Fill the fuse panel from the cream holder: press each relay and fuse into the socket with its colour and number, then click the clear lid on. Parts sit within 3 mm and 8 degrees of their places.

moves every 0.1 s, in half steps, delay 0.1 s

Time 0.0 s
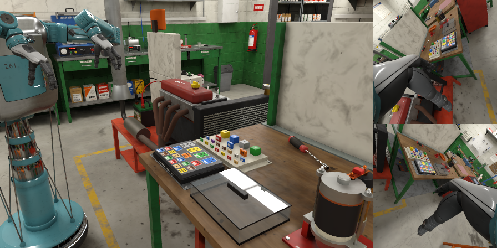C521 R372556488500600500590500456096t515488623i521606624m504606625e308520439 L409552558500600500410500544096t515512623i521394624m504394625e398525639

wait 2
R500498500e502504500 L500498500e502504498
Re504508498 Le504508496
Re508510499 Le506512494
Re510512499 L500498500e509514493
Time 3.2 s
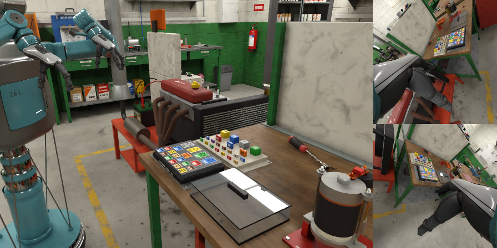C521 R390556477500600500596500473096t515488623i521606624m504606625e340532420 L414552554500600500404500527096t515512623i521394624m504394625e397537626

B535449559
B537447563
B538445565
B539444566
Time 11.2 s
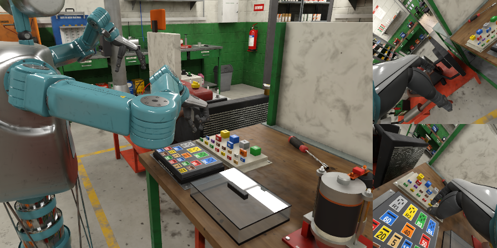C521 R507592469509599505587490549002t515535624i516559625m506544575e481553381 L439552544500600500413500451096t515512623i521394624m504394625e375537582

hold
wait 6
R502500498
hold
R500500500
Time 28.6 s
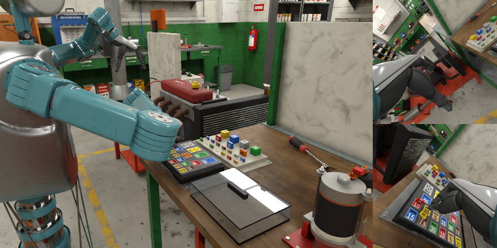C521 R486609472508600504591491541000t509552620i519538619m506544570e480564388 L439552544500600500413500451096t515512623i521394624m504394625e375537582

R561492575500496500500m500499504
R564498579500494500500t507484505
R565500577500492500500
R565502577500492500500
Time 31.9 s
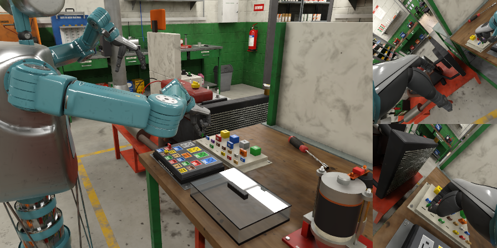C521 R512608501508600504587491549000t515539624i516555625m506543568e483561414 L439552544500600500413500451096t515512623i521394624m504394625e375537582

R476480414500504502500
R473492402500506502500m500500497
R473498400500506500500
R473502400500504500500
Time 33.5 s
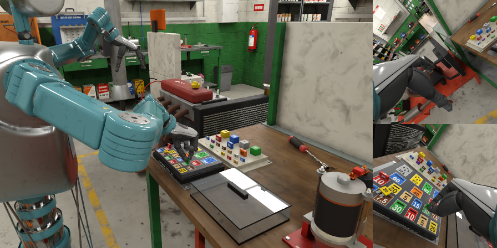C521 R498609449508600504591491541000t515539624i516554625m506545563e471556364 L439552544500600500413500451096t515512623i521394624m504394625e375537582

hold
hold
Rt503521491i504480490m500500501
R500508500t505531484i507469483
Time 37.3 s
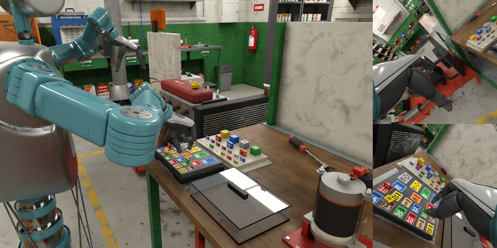C521 R495602451508600504591491541009t515530625i515564626m507543574e473554366 L439552544500600500413500451096t515512623i521394624m504394625e375537582

Rt501466497i501531496m500500501
Rt500479496i501517496
hold
hold
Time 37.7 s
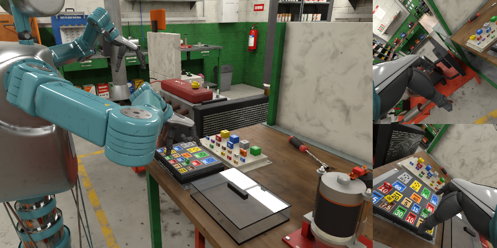C521 R495602451508600504591491541068t515490624i515603625m507543574e473554366 L439552544500600500413500451096t515512623i521394624m504394625e375537582

hold
hold
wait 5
R500500502500512502500t500508501i500496501
R498500504500526502500t500513501i500490501
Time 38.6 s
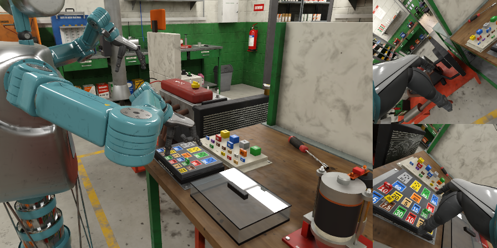C521 R495602451508600503591491540070t515488623i515603625m507543574e473554366 L439552544500600500413500451096t515512623i521394624m504394625e375537582

R495500508500532500500t500514500i500488501
R491500509502532500500t500512494i500492498
R489500511502532502500t500512487i500492491
R487500513500532502500t501512484i500490484
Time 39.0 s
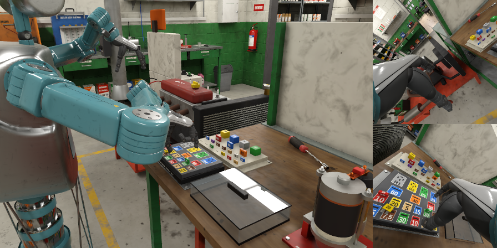C521 R494602453508600503598492518045t515506621i515589625m507543574e476557373 L439552544500600500413500451096t515512623i521394624m504394625e375537582

R485500517500530502500t501510488i501489484e520506558
R482500521500530502500t501511493i501490490e522494562
R480500523500532502500t501509498i501490497e521492566
R478502524500532502500t500505498i501494498m500500499e519490568
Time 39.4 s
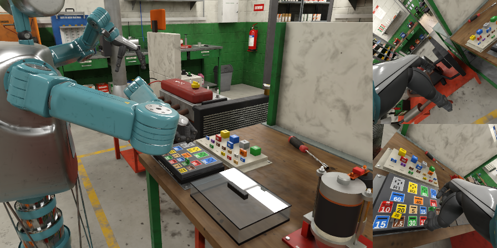C521 R491602456507600502600494498027t516518607i516576608m507543574e481558385 L439552544500600500413500451096t515512623i521394624m504394625e375537582

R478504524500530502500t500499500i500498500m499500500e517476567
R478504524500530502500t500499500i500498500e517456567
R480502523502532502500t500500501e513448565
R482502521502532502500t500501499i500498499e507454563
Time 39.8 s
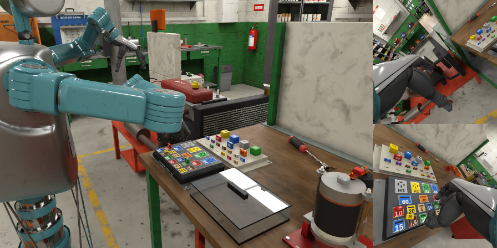C521 R486602462505600500596495472020t517522606i517570608m506543574e485553399 L439552544500600500413500451096t515512623i521394624m504394625e375537582

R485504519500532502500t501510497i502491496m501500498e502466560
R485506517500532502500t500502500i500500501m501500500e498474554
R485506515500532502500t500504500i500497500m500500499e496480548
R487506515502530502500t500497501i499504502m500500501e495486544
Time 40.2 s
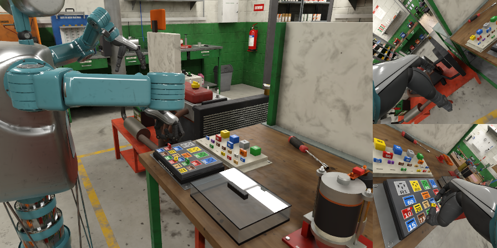C521 R482603466504600500586496449012t517527605i518566607m507543573e485545412 L439552544500600500413500451096t515512623i521394624m504394625e375537582

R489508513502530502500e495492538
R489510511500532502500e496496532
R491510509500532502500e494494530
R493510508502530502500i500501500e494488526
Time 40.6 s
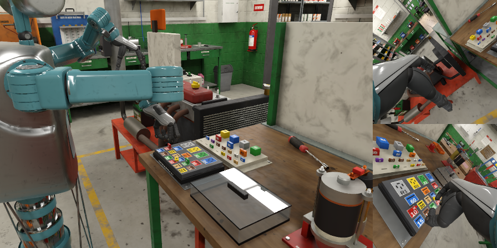C521 R480605468503600499572498430016t517525606i517568608m506543574e484543420 L439552544500600500413500451096t515512623i521394624m504394625e375537582

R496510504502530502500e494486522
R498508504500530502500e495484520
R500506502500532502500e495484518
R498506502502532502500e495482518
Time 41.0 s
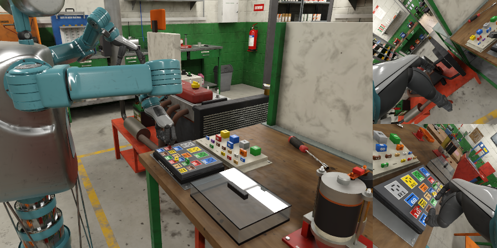C521 R479607469502600499556499417016t517525606i517569608m506543574e483540425 L439552544500600500413500451096t515512623i521394624m504394625e375537582

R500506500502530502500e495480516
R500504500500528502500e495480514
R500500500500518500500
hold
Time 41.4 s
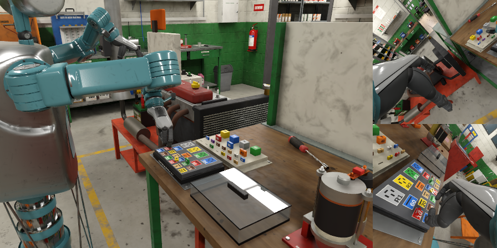C521 R479608469500600500534500406016t517525606i517569608m506543574e482536429 L439552544500600500413500451096t515512623i521394624m504394625e375537582

hold
R507500492500506500500
R511500485500512500500e503490488
R520502469500516500500e503476480
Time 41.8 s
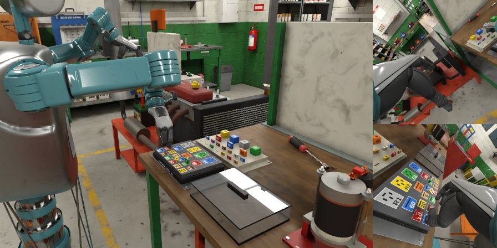C521 R479608469500600500532500405016t517525606i517569608m506543574e482536428 L439552544500600500413500451096t515512623i521394624m504394625e375537582

R529502460500516500500e506474468
R529504456500514502500e506478466
R527506458500514502500e506488466
R522506468500516500500e506498470
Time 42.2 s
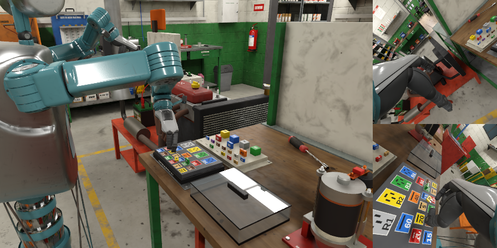C521 R485609460500600500520500402016t517525606i517569608m506543574e483531423 L439552544500600500413500451096t515512623i521394624m504394625e375537582

R518508475500514498500e503500482
R511510485500508500500e503506488
R507508492e502508494
Re500502502
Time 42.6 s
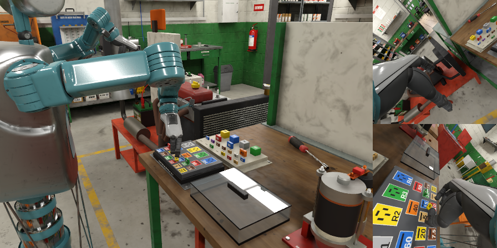C521 R488611455500600500511500401016t517525606i517569608m506543574e484531418 L439552544500600500413500451096t515512623i521394624m504394625e375537582

hold
hold
hold
R500502500
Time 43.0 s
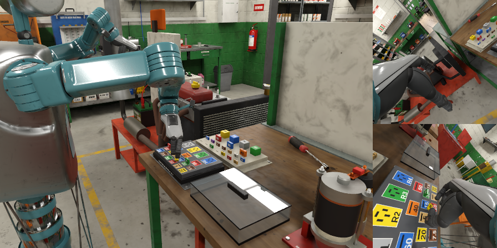C521 R489611455500600500511500401016t517525606i517569608m506543574e484531418 L439552544500600500413500451096t515512623i521394624m504394625e375537582

hold
hold
R498508500
R496516500
R498520500
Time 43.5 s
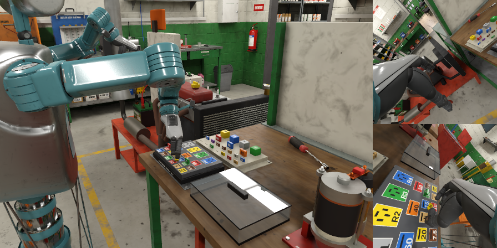C521 R489611455500600500512500401016t517525606i517569608m506543574e484531418 L439552544500600500413500451096t515512623i521394624m504394625e375537582

R500518500
R500514500
R500510500
R500506500
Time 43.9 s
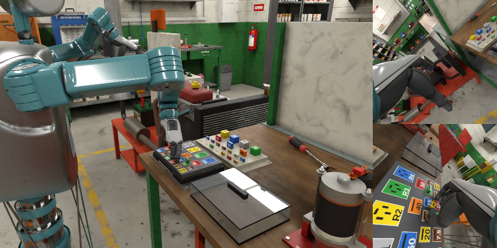C521 R488615455500600500511500401016t517525606i517569608m506543574e484534419 L439552544500600500413500451096t515512623i521394624m504394625e375537582

hold
hold
Rt500502500i500497500
Rt500505500i500495500
hold
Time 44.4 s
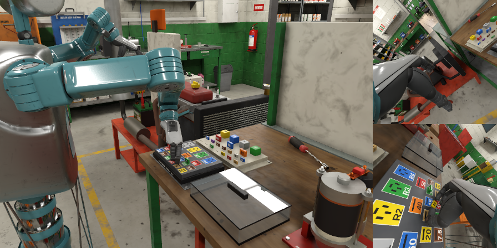C521 R488616455500600500511500401016t517525606i517569608m506543574e484534419 L439552544500600500413500451096t515512623i521394624m504394625e375537582

Ri500495500
Ri500495500
Rt500501500i500495500
Rt501502500i501495500
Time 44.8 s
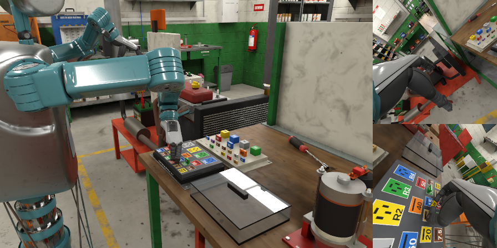C521 R488616455500600500512500401008t517530606i518562608m506543574e484534419 L439552544500600500413500451096t515512623i521394624m504394625e375537582

Rt500499500i500499499
Rt500502499i500498498m500500498
Rm500500497
Rt500504499i500497499m500500497
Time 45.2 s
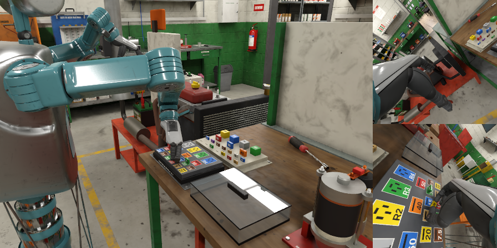C521 R488616455500600500512500401007t517530606i518561607m507543573e484534419 L439552544500600500413500451096t515512623i521394624m504394625e375537582

Rm500500497
Ri501495499m500500497
Ri501495498m500500497
Rm500500497
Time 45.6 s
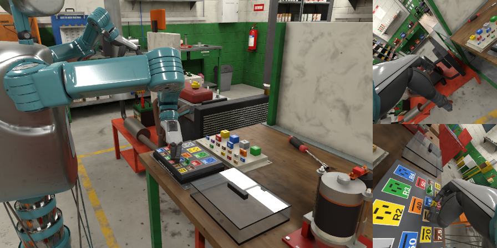C521 R488616455500600500512500401006t517531606i518561608m507543569e484534419 L439552544500600500413500451096t515512623i521394624m504394625e375537582

R500498500
R500494500m500500497
R500490500
R500486500
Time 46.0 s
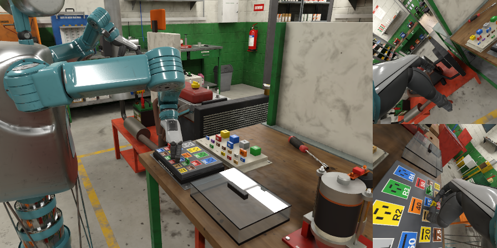C521 R488615455500600500512500401006t518531607i518561608m507544566e484534419 L439552544500600500413500451096t515512623i521394624m504394625e375537582

R500484500
R500482500
R500482500
R500482500
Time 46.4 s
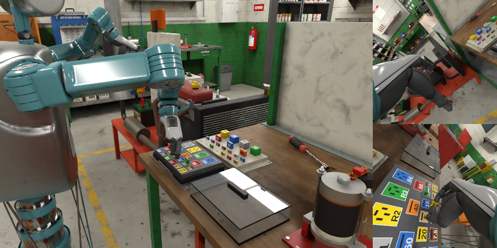C521 R488612455500600500512500401006t518531607i518561608m507543565e484532418 L439552544500600500413500451096t515512623i521394624m504394625e375537582

hold
R500496500
hold
hold
R500496500500486500500
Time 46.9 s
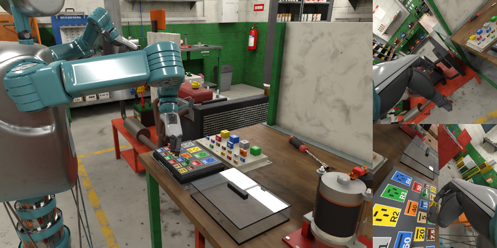C521 R488610455500600500512500401006t518531607i518561608m507543565e484531418 L439552544500600500413500451096t515512623i521394624m504394625e375537582

R500488498500472500500
R502480496500466500500
R507474492500464500500
R515468483500464500500
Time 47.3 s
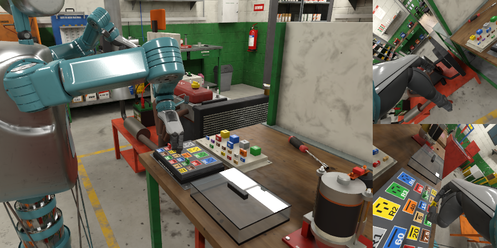C521 R488607455500600500531500405006t518531607i518561608m507543565e484528416 L439552544500600500413500451096t515512623i521394624m504394625e375537582

R522468476500466500500
R526470468500466500500
R531474464500466500500
R533480462500466498500
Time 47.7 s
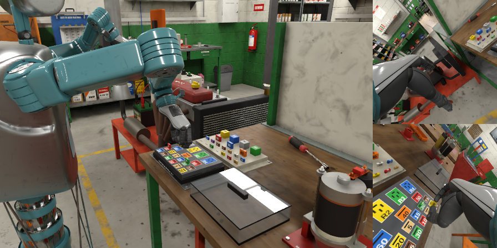C521 R493601450500600500552500415006t518531607i518561608m507543565e484523407 L439552544500600500413500451096t515512623i521394624m504394625e375537582

R535486460500464498500
R535488460498464500500
R535490458498466500500
R533492460500466500500
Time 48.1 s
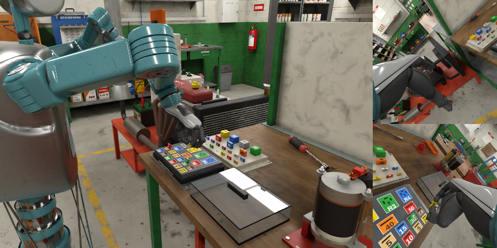C521 R501597440500600500575500434006t518531607i518561608m507543565e482520393 L439552544500600500413500451096t515512623i521394624m504394625e375537582

R533496458500466500500e482524418
R535496458500466500500e478534418
R535500458500464500500e472536416
R535500458500464500500e468538421
